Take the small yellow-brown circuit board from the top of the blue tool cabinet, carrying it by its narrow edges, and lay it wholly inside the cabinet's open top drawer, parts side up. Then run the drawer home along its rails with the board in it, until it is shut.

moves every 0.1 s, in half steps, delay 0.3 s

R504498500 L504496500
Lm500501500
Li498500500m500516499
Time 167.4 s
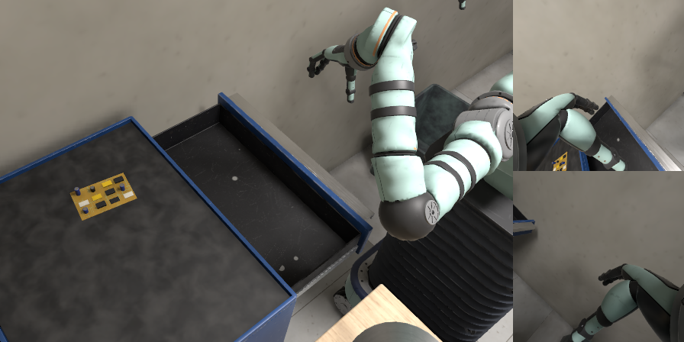C551 R618646512500600500435500576081t513490603i518589604m503590605e689601545 L546656438500600500565500424081t513510603i518411604m503410605e570656362

Li496500500m500537488
Li496500500m501546468
Li497500500m502534464
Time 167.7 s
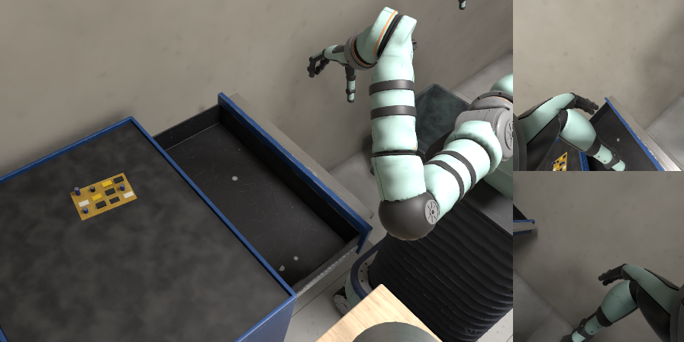C551 R618646513500600500435500576081t513490603i518589604m503590605e689601545 L546656438500600500565500424081t513510603i517411604m503415605e570656362

Lm501515474
hold
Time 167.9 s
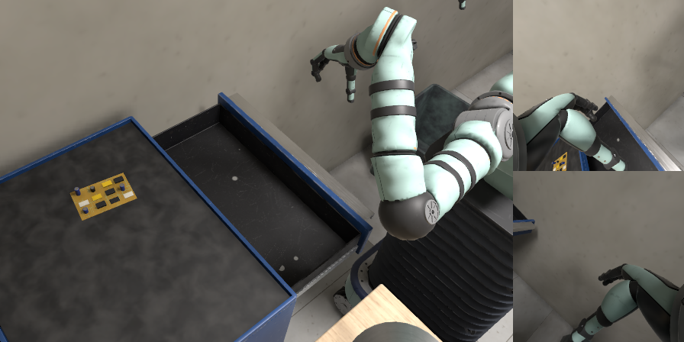C551 R618646513500600500435500576081t513490603i518589604m503590605e689601545 L546656438500600500565500424068t513510603i514411604m504449592e570656362

Lm500501494
Lm500500496
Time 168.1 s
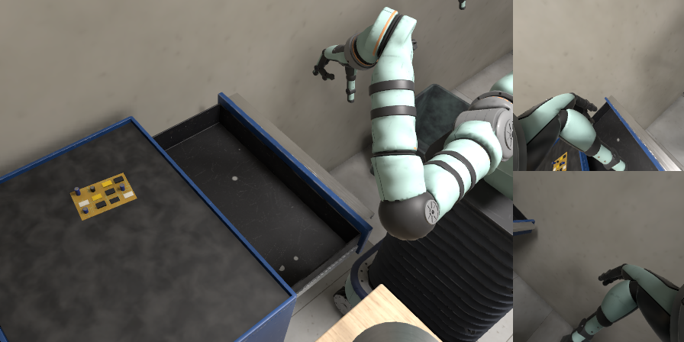C551 R618646512500600500435500576081t513490603i518589604m503590605e689601545 L546656438500600500565500424061t513510603i513411604m505463569e570656362

L487500494498500504500t500494501i500505501
L463506487495502507500t500491500i500510498
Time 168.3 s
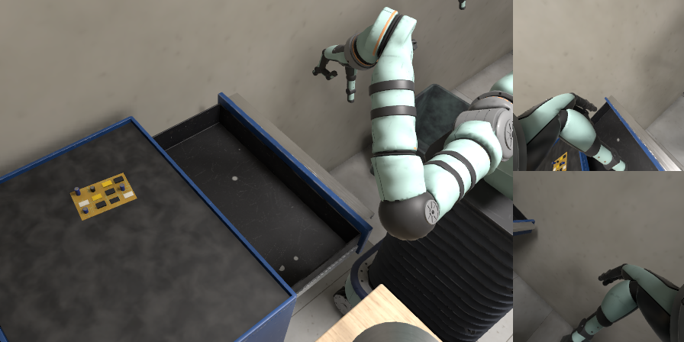C551 R618646512500600500435500576081t513490603i518589604m503590605e689601545 L546656438500600500565500424061t513511603i513411604m505463565e570656362

L438514480493504509500t500488495i500512493
L418518476492504513500t500488489i500508493
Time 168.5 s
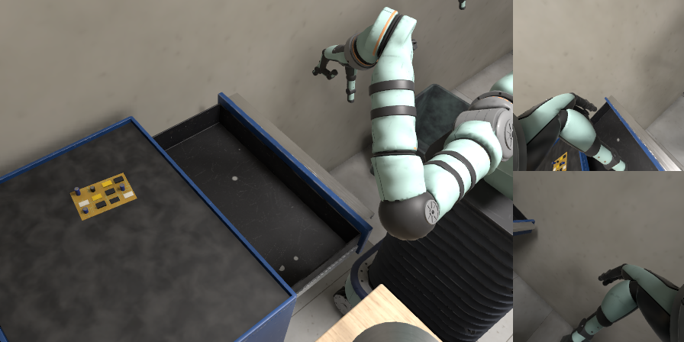C551 R618646513500600500435500576081t513490603i518589604m503590605e689601545 L544656438499600499565500424058t513509604i513413604m505463563e570656362

L408520474490504517500t500496494i500504494
L406520474490504517500t500497494i500503495
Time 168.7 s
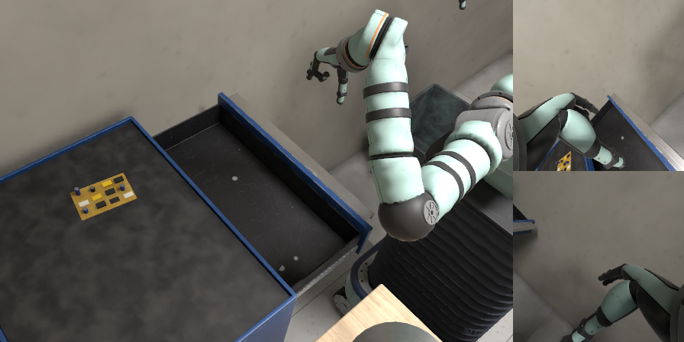C551 R618646512500600500435500576081t513490603i518589604m503590605e689601545 L537658436496600497563500423045t513501603i513423602m505463563e570657362

L409518473490504517500t500493499i500508498m500500499
L409518473488502519500t500498497i500501498m501500500
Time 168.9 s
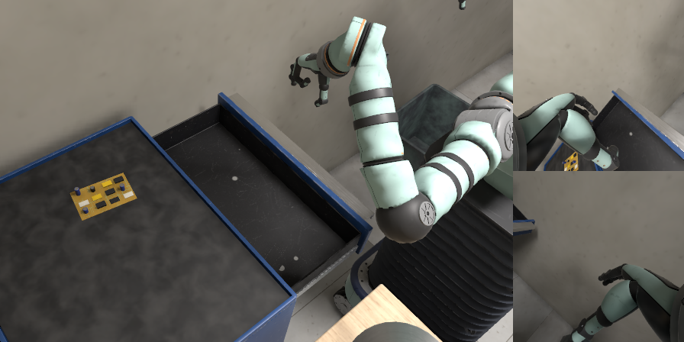C551 R618646512500600500435500576081t513490603i518589604m503590605e689601545 L527660433490599493562501422037t513495596i513426598m505463563e569659363

L407520472488502519500t500495499i500505499m500500499
L406520474490504519500t500490499i501509498m500500497
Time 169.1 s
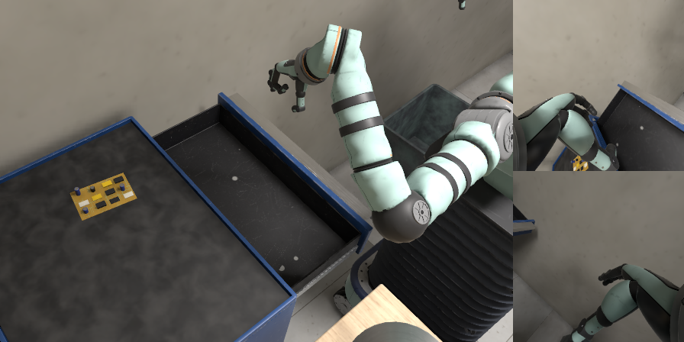C551 R618646512500600500435500576081t513490603i518589604m503590605e689601545 L516663430485598490561501421034t513493595i513429595m505463562e568660364

L407520472490504519500t500502499i500497499m500500501
L407520472490504519500m500500501
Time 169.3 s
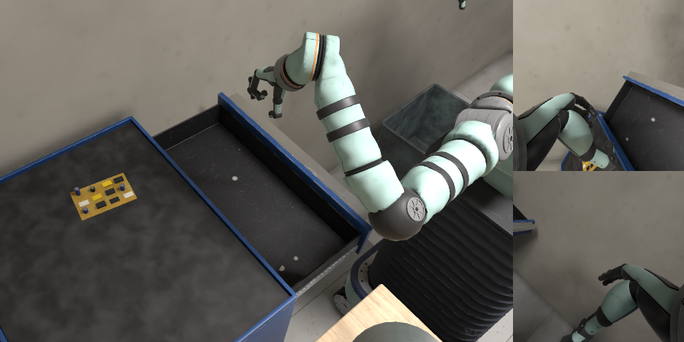C551 R618646512500600500435500576081t513490603i518589604m503590605e690601545 L505665426479597485560501420031t513491594i513431594m505463562e566660365

L407518472490504519500i499493500
L406518474490504517500
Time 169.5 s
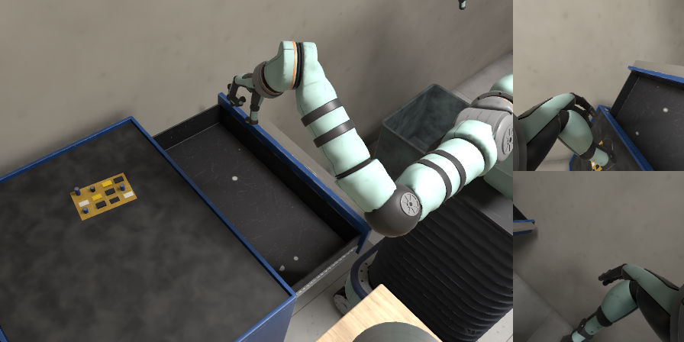C551 R618646512500600500435500576081t513490603i518589604m503590605e690601545 L494668423474595482558501419024t513486594i514435594m505463561e564660367

L406518474490504517500
L408518476490504519500
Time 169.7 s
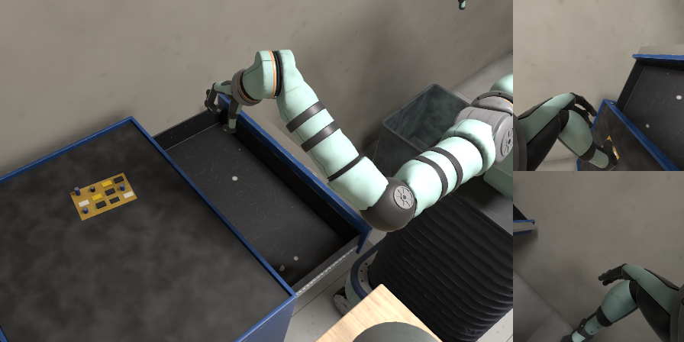C551 R618646512500600500435500576081t513490603i518589604m503590605e690601545 L483671420468592479557501418033t513492593i513429593m505463562e562659370

L416516475490504519500
L425510471492502517500e469504542
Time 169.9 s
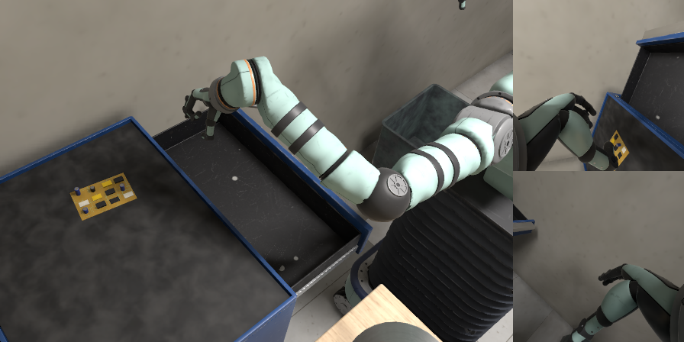C551 R618646512500600500435500576081t513490603i518589604m503590605e690601545 L472673417463590476556500417034t513492593i513428594m505463562e560655373

L431506473494502515500
L435510484492504513500
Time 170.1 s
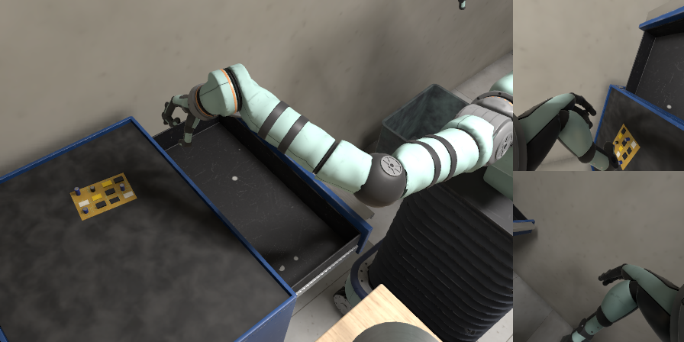C551 R618646513500600500435500576081t513490603i518589604m503590605e690601545 L463676415458586473554500416034t513493593i513428594m505463562e558650378

L441512489492502513500
L462506495495502509500
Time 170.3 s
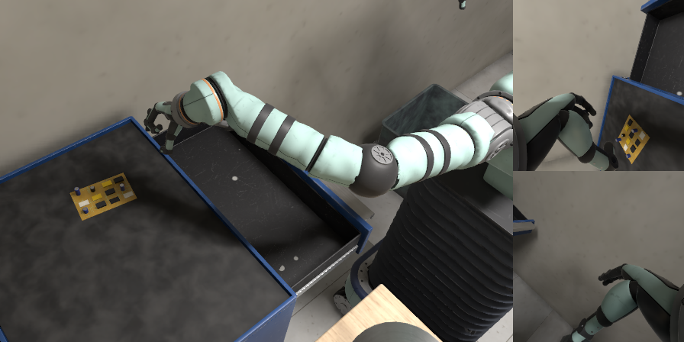C551 R618646512500600500435500576081t513490603i518589604m503590605e690601545 L455677411454584471554501416034t513493593i513428594m505463562e554655383

L488498499
R506496499
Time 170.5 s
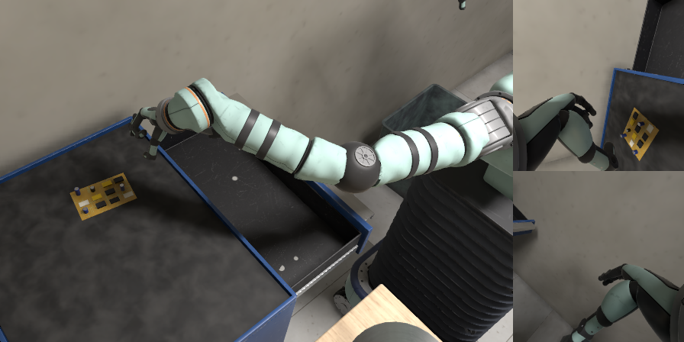C551 R617646512500600500435500576081t513490603i518589604m503590605e690601545 L447679409450581470553500415034t513493593i513428594m505463562e549659390

hold
L504496500
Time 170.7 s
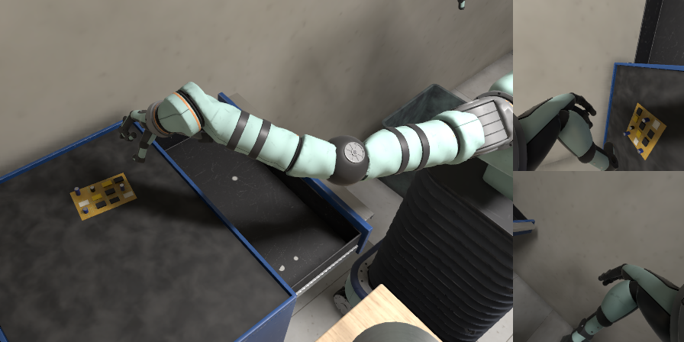C551 R617646513500600500435500576081t513490603i518589604m503590605e690601545 L445679409449580469552500415034t513493593i513428594m505463562e548660392

hold
R502502502 L504500502
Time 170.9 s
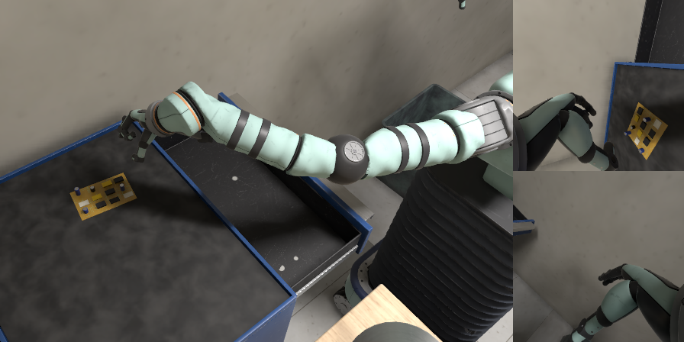C551 R618646512500600500435500576081t513490603i518589604m503590605e690601545 L445679409448580469552500415034t513493593i513428594m505463562e548660392

R502512502e498512500 L504510502498500500500e496520503
R502528502e496526501 L504528500e493542507
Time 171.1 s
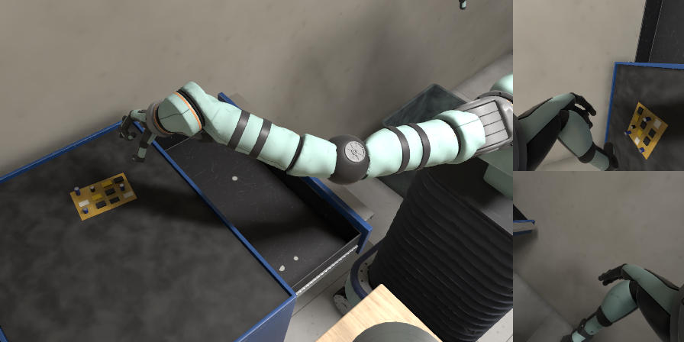C551 R618646512500600500435500576081t513490603i518589604m503590605e690601545 L445679409448580469552500415034t513493593i513428594m505463562e548660393

R500544504498500500500e491538505 L502546502e493558505
R495556507498500498500e484546512 L502550502e496560500
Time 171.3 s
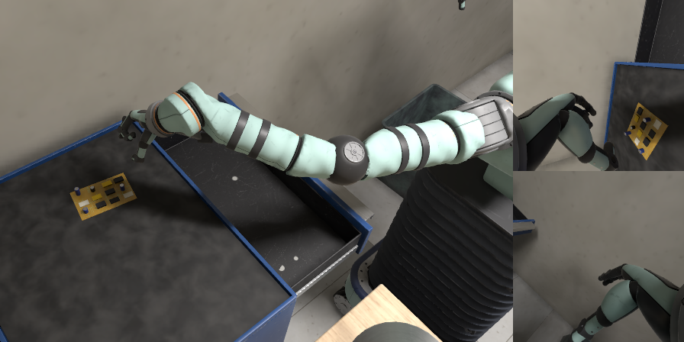C551 R618648513500600500435500576081t513490603i518589604m503590605e690602545 L445680409448580468552500415034t513493593i513428594m505463562e548661392

R493560511496500498500e479554520 L504544500e496556498
R492556513494500497500e481554520 L504534499e496548500
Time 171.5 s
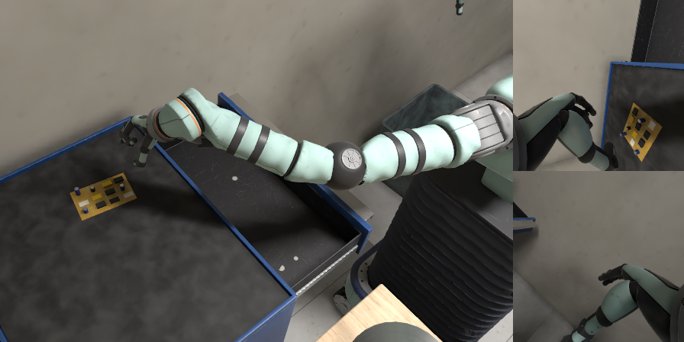C551 R617653513500600499435501576081t513490603i518589604m503590605e689606546 L445686410449580468552500415034t513493593i513428594m505463562e547668393

R492556515495500495500e479556522 L506530497e496546500
R494552513497500496500e477556519 L506524497e496546501
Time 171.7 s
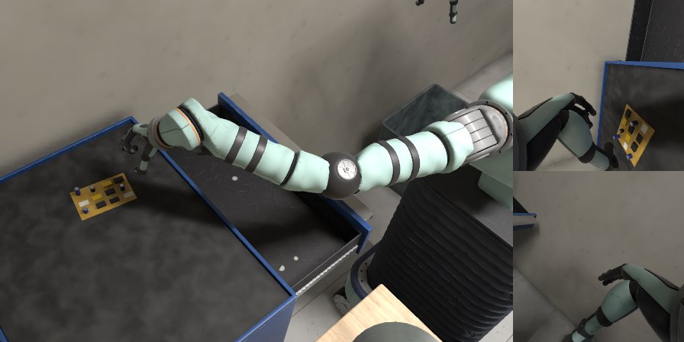C551 R616660514502600498435503576081t513490603i518589604m503590605e687612548 L445692410449580468552499415034t513493593i513428594m505463562e547674392

R495534509498500498500e484546514 L506512497e494540503
L506498497e495520505
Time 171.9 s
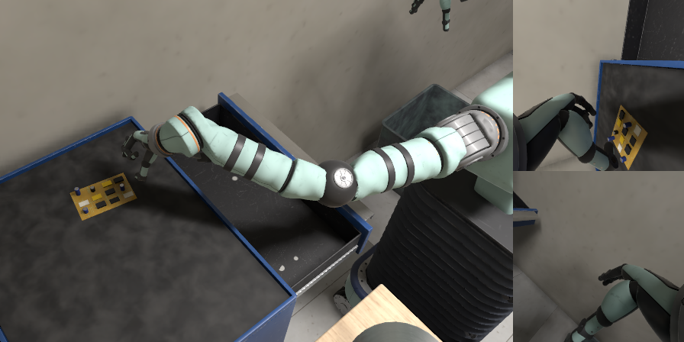C551 R615667516504600496435506576081t513490603i518589604m503590605e685618550 L445696410449580468552500415034t513493593i513428594m505463562e547679391

R504498499
hold
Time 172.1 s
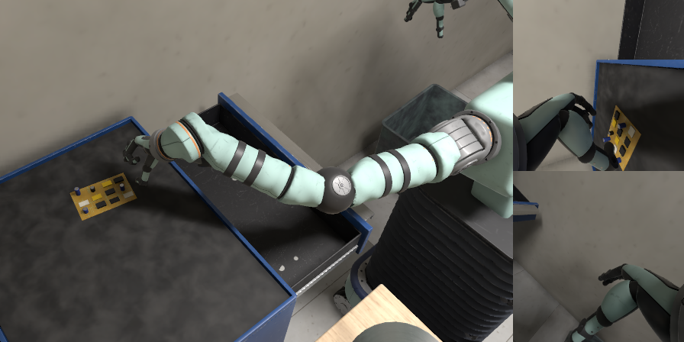C551 R614672517505600495435507576081t513490603i518589604m503590605e683624552 L445698410448580468552500415034t513493593i513428594m505463562e546684391

hold
hold
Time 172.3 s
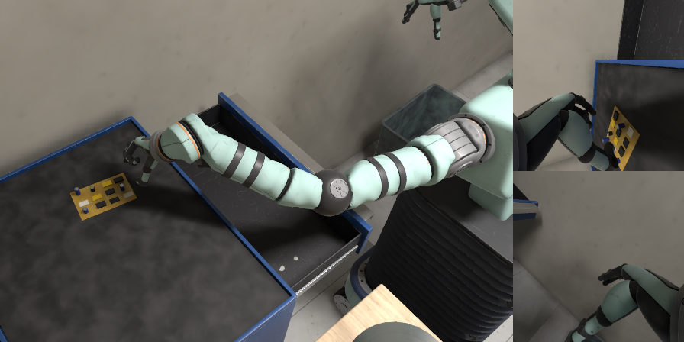C551 R613671517505600495435507576081t513490603i518589604m503590605e683624552 L445697410448580468552500415034t513493593i513428594m505463562e546684392

L494506501
L484512500502500502500
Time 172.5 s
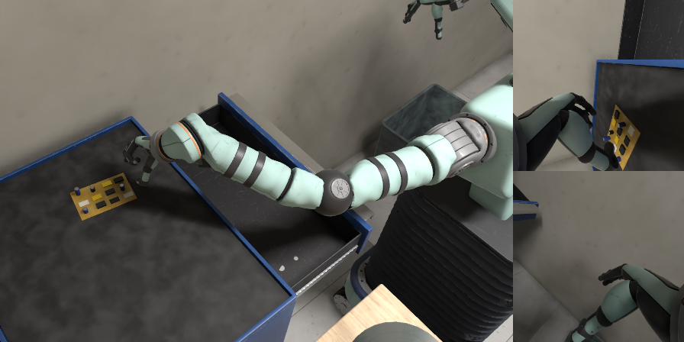C551 R614671517505600495435507576081t513490603i518589604m503590605e683624552 L446697409448580468552500415034t513493593i513428594m505463562e546684391

L482514500
L484512500
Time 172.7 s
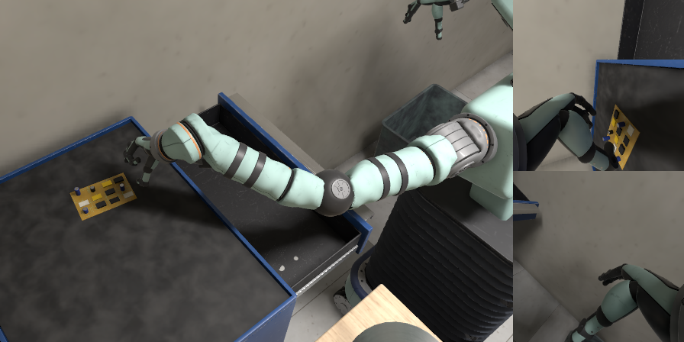C551 R614672517505600495435507576081t513490603i518589604m503590605e683624552 L445698409449580468552500415034t513493593i513428594m505463562e546684393

L494504501
L502500502
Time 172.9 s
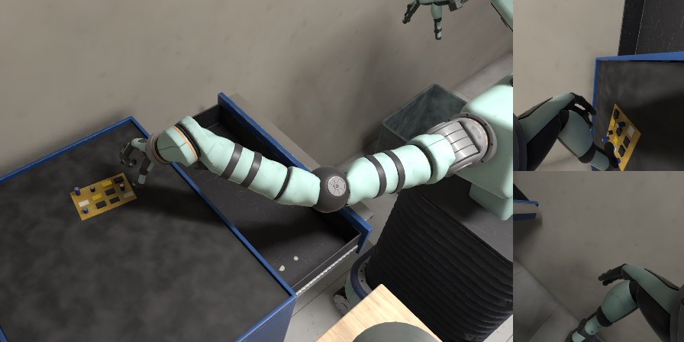C551 R613672517505600495435507576081t513490603i518589604m503590605e683624552 L442700409448580469552501415034t513493593i513428594m505463562e544685395

hold
hold
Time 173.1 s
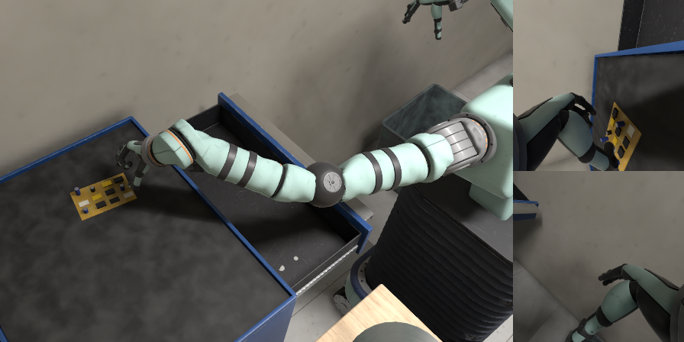C551 R614672517505600495435507576081t513490603i518589604m503590605e683624552 L440701409448580469552501415034t513493593i513428594m505463562e543685398

hold
hold
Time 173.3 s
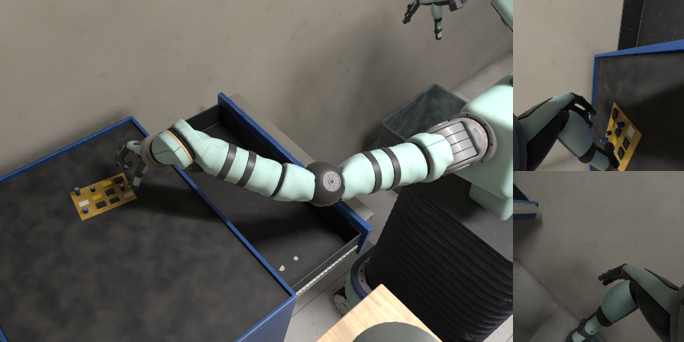C551 R614672517505600495435507576081t513490603i518589604m503590605e683624552 L440701409448579469552501415034t513493593i513428594m505463562e543685398

L506494499
L510492499
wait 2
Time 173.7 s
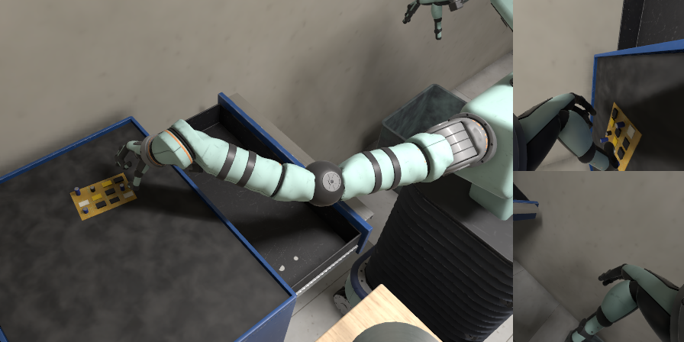C551 R614672517505600495435507576081t513490603i518589604m503590605e683624552 L440701409448579469552501415034t513493593i513428594m505463562e543685398

hold
L504500502
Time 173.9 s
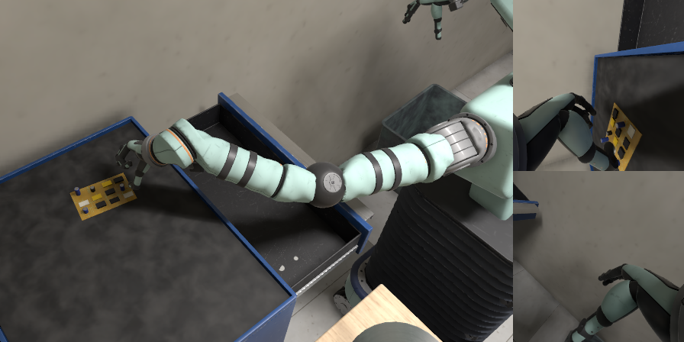C551 R614672517505600495435507576081t513490603i518589604m503590605e683624552 L441701409448579469552501415034t513493593i513428594m505463562e544685397

L499508506498500502500t500505506i500494507
L493518507498500504500t500508509i500492509
L495526505
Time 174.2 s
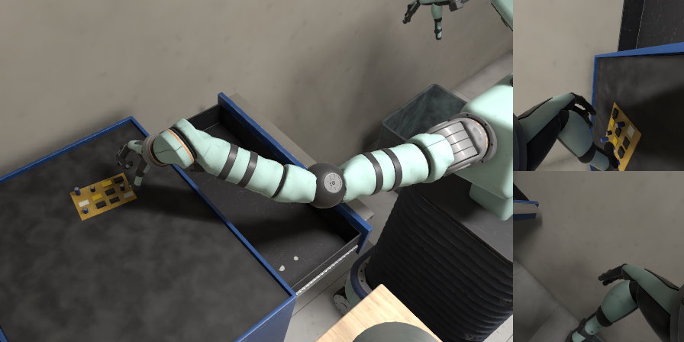C551 R614672517505600495435507576081t513490603i518589604m503590605e683624552 L441701409448579469552501415034t513493593i513428594m505463562e544685397

L502530502
L506528499
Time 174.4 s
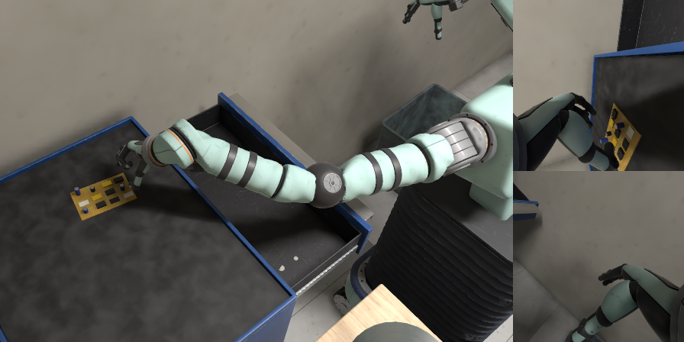C551 R614672517505600495435507576081t513490603i518589604m503590605e683624552 L440703410447579468552500415039t513495596i512424598m505463562e543686398

L506522499
L504516500
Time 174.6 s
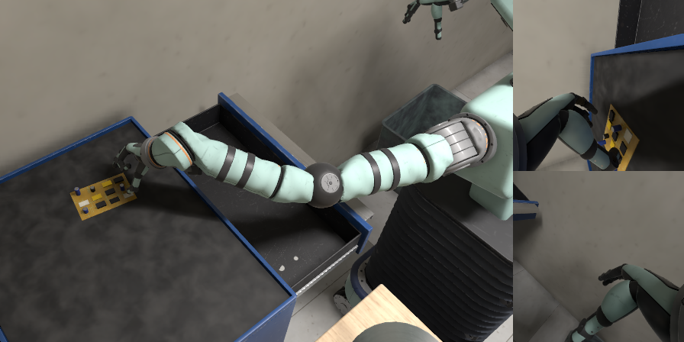C551 R614672517505600495435507576081t513490603i518589604m503590605e683624552 L439706411447578468552501415046t513500601i512420602m505463562e543688398

L504512500
Lt499500500
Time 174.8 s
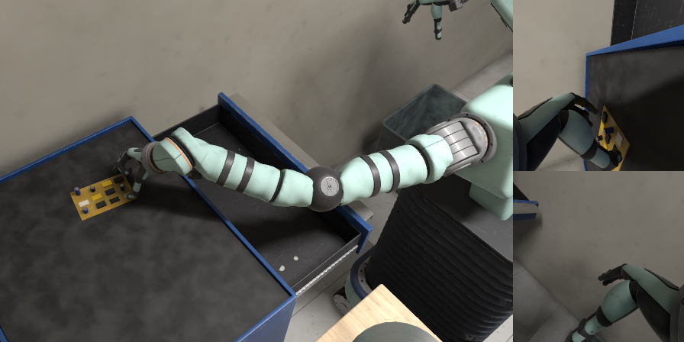C551 R614672517505600495435507576081t513490603i518589604m503590605e683624552 L439710411447578468552501415046t513500602i512420602m505463562e544690397

Lt502500500
hold
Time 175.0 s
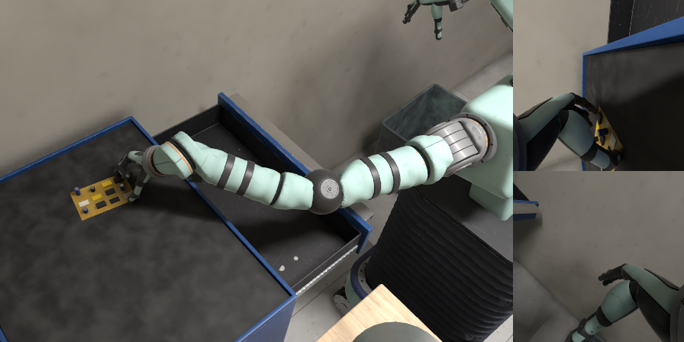C551 R614672517505600495435507576081t513490603i518589604m503590605e683624552 L439711411446578468552501415047t512501602i512420602m505463562e544690397

hold
Lt503498499i501504497
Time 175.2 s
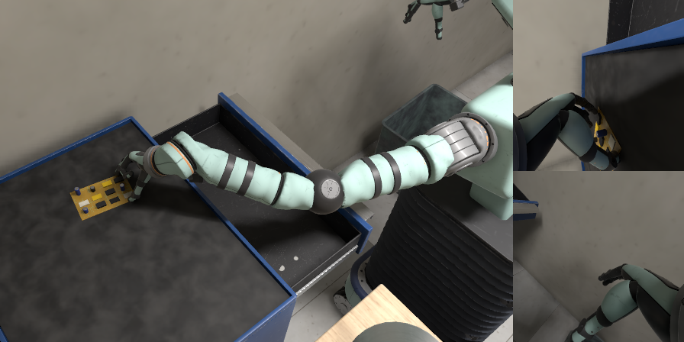C551 R614672517505600495435507576081t513490603i518589604m503590605e683624552 L440711411446578468552501415046t510501602i512420602m505463562e544691397

Lt503496498i501503499
L502504498t503494500i501506501m500500499
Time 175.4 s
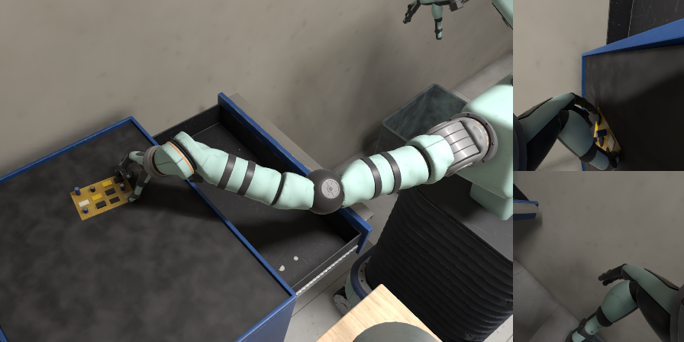C551 R614672517505600495435507576081t513490603i518589604m503590605e683624552 L440711411446578468552501415046t510501601i512420602m505463562e544691397

Lt503491500i501508501m500500497
Lt503492500
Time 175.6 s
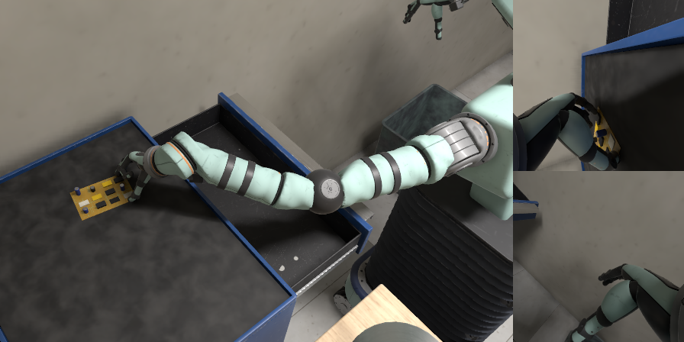C551 R614672517505600495435507576081t513490603i518589604m503590605e683624552 L440711411447578468552500415044t510500600i512422601m505463562e544691397

Lm500500497
Lm500500497
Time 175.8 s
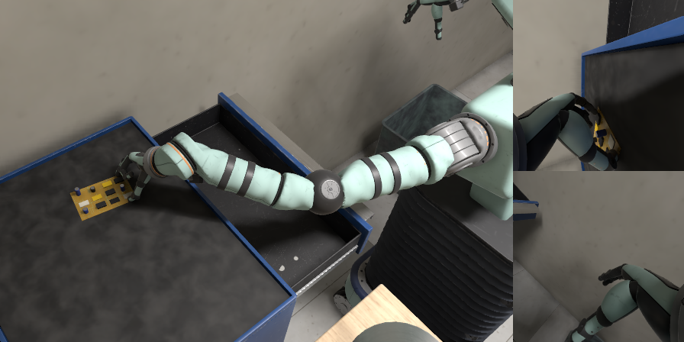C551 R614672517505600495435507576081t513490603i518589604m503590605e683624552 L440711411446578468552501415043t510498601i512422602m505463561e544691397

hold
Lt503494499m500500497
L502504500500498500500
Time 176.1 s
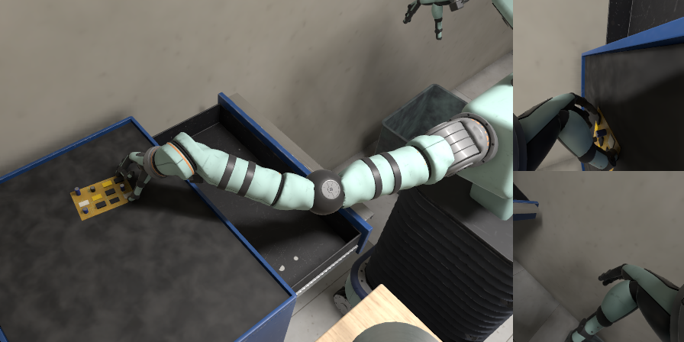C551 R614672517505600495435507576081t513490603i518589604m503590605e683624552 L440711410447578468552500415042t510497601i512421601m505463557e544691397

L503500504500492500500
L507496509502484500500m500500498
L511496511502478500500
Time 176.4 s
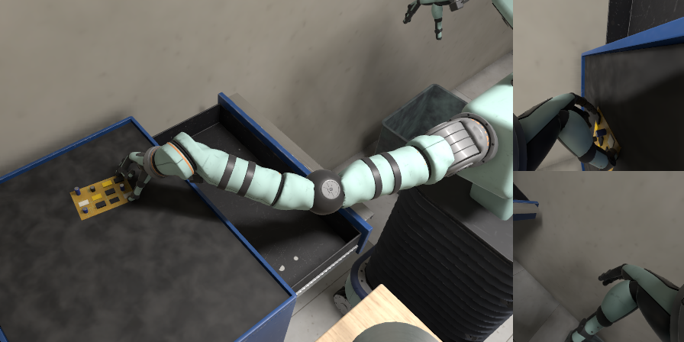C551 R614672517505600495435507576081t513490603i518589604m503590605e683624552 L440711410447578467553500415042t510497601i512421601m505463556e544691396

L515496512500476500500
L517496512500472500500t503495499m500499499
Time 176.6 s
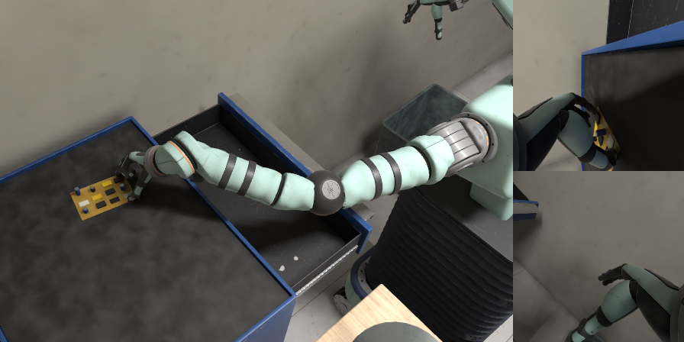C551 R614672517505600495435507576081t513490603i518589604m503590605e683624552 L440711411448578465556500417042t510497601i512421601m505463555e545691395

L516498514500468500500
L516498514502468500500
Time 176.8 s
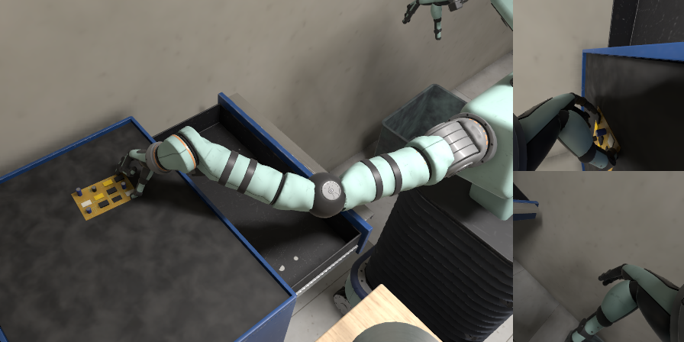C551 R614672517505600495435507576081t513490603i518589604m503590605e683624552 L441711412451578461563501422042t510496601i513421601m505463554e545690394

L514498514502466500500
L514498514500464500500
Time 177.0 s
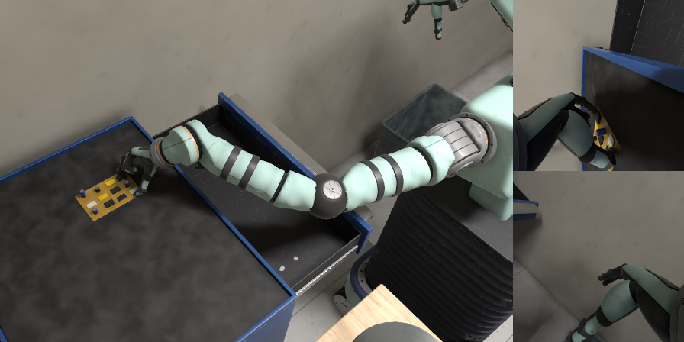C551 R614672517505600495435507576081t513490603i518589604m503590605e683624552 L442711414456578455571500430042t511496601i513420601m505462553e545689394

L514498514500464500500
L513498512500464500500
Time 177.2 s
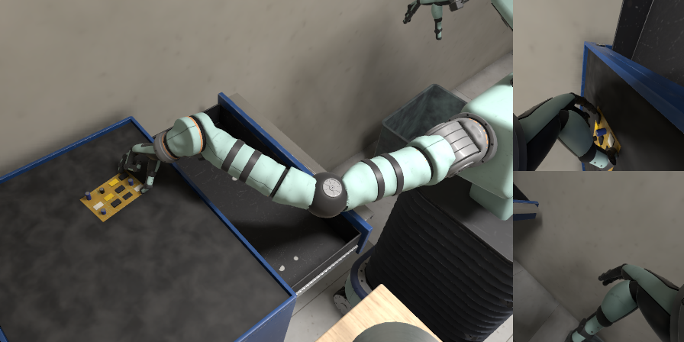C551 R614672517505600495435507576081t513490603i518589604m503590605e683624552 L444711415462578451580500439042t510496601i513420601m505462553e545689395

L513498512500464500500
L513498512500464500500
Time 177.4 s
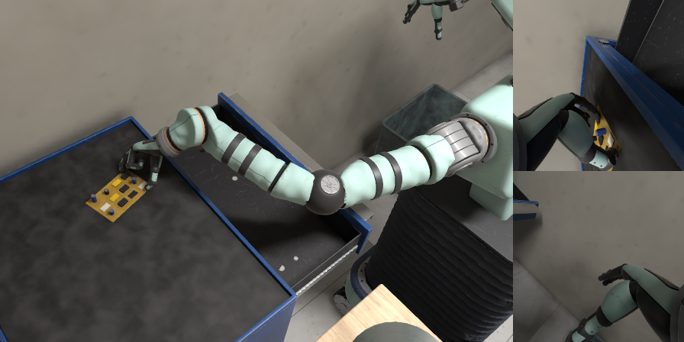C551 R614672517505600495435507576081t513490603i518589604m503590605e683624552 L446711416469578446587500451042t510496601i513420601m505462553e543690398

L513498510500464500500
L511498507500466500500
